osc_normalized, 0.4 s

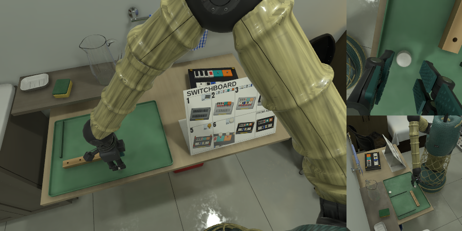R 707 -52 73, -1 0 -100, 74 -68 -1, 41. Base. Camera 367 64 800, 31 -47 -82, -83 -55 0

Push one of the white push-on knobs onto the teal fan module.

[-0.004, 0.029, -0.041, 0.000, 0.000, 0.000, 0.27, 0.000, 0.000, 0.000]
